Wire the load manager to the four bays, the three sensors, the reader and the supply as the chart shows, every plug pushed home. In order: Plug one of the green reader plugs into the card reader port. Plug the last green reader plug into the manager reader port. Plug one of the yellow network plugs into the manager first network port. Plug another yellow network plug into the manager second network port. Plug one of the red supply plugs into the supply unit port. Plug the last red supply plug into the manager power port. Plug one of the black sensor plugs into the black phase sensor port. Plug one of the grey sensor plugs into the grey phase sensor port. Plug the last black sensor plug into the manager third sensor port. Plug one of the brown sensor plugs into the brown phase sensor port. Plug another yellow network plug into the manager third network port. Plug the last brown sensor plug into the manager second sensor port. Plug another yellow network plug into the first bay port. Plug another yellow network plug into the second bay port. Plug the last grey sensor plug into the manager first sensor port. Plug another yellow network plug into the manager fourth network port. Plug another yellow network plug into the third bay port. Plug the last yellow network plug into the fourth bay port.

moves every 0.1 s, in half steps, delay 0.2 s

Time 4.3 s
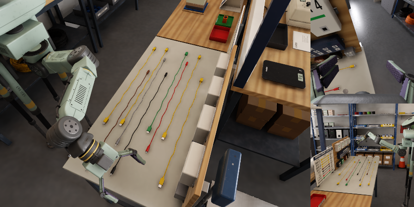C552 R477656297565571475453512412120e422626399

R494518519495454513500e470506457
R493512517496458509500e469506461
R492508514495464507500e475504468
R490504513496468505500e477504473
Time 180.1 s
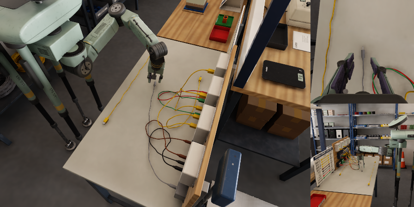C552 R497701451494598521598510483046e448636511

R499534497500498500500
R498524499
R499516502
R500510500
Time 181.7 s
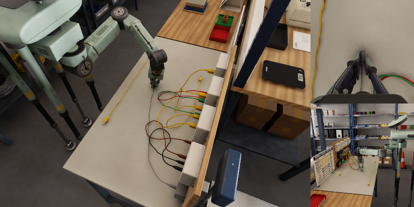C552 R496711451493598520598510485012e449641512

R500456500500518500500e491474496
R500428500500528500500e486468498
R501414498500532500500e484464496
R502408490502536501500
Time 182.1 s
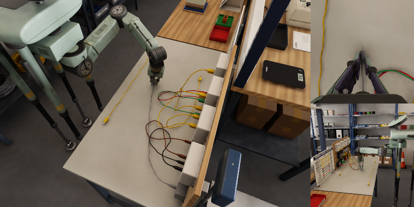C552 R496703451495598521596510474012e447636512

R503412477502538501500
R504420454500538500500
R507428431500536500500
R509440413502534501500e548466442
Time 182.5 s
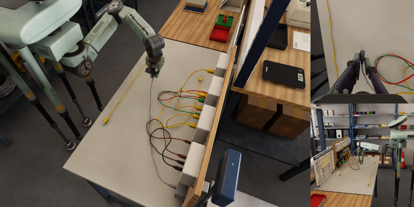C552 R497684446502598521585510449012e448629508

R509448402500534500500e553468431
R508452399500534500500e552474429
R510452400500532500500e549478425
R510452400498532499500e544478423
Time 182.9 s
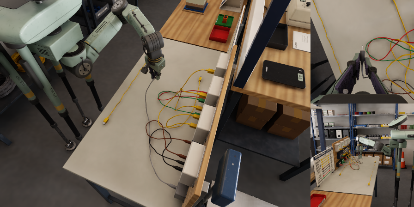C552 R499672426507598521569511429012e458623495

R508454399498532499500e540480421
R509452397498534499500e538482416
R511454398500534500500e533482412
R511464398500534500500e529488412
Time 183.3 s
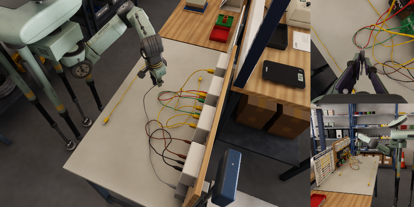C552 R501661404511598519550511414012e468618477

R510476395498534499500e527496411
R509496391498534499500e527506411
R510516389499536497500e526514413
R510530389499536497500e523520414
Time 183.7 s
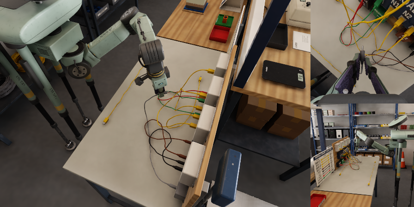C552 R503656382515598516527511404012e474617457

R510538394498534499500e520524417
R512540396498534499500e517528420
R516540400498536499500e512530420
R526540409498538499500
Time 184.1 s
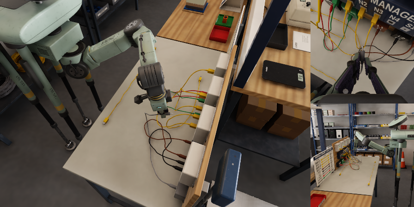C552 R505663358518598511502511401012e478622438

R537538424496536498500
R544532447496534498500
R546524463499530497500
R537518479499520497500
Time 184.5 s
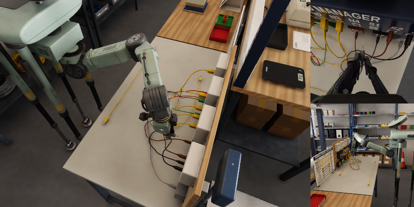C552 R512670342520598505475510404012e480629425

R527514488498514499500
R518508494498510499500
R512504497
R508502497500504500500e498496499
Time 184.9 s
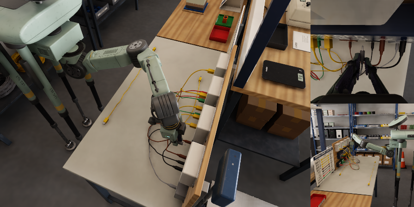C552 R518673338521598503464510407012e480632422

R504502500
R502500501
hold
hold
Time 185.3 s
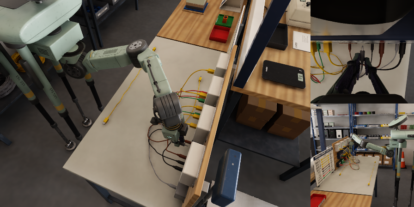C552 R519673338521598502462510408012e480632421

hold
R500500500
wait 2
R505500498
R509500493501498498500
R512502492
R511502494499498497500
R512500497
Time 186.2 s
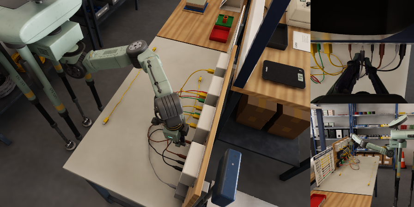C552 R520673337522598503463511408012e480632419

R513500495
R516500494
R516500494499500497500
R516500494
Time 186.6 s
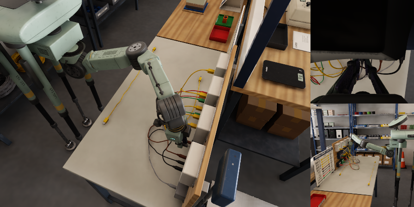C552 R523673336522598503464511408012e479633418

R518500493
R510500498
R500500500498500499500
hold
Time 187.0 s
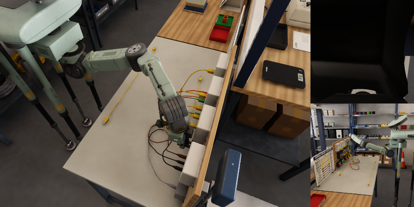C552 R524673336521598503463511408012e479633416

R500500500
hold
hold
R500500500500500500512
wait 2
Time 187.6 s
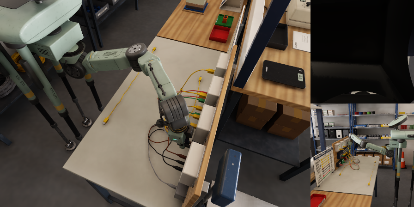C552 R524673336522598502463510407012e479633417

hold
hold
hold
R492494503500504500500
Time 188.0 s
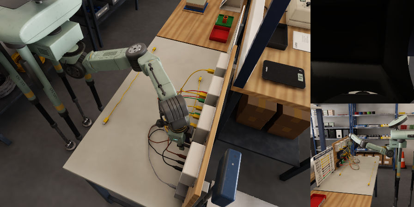C552 R524673336522598502463510408024e479633417

R478480510500512500500
R467470516500520500500e500478537
R456468522500528500500e500476546
R452476525499530502500e503484554
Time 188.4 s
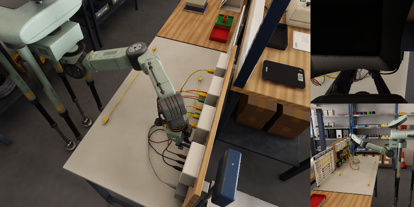C552 R521671337522598501458510410024e480631421

R451486529499532502500
R452496532499532502522
R451506533499534502500
R450514535498534504500
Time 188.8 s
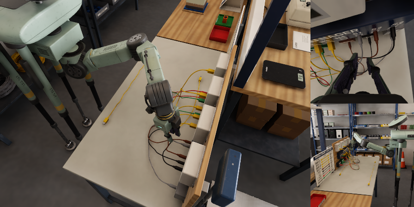C552 R511666343522597495439510422024e481629434

R452518536498532504500e506512557
R458518532499528502500e503510549
R468514523499522502500e503512534
R481510514501514503500e503512519
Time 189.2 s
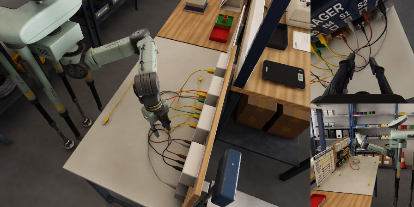C552 R500669350519598489422508438046e482631446

Re501504507
R497500501
hold
hold
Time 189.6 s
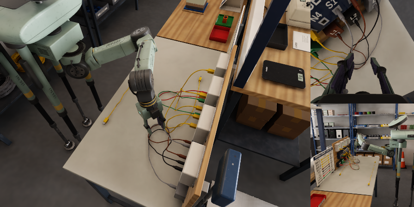C552 R497671353517598487417508445046e482632448

B495499500
B483498500
B467496500
B456495500
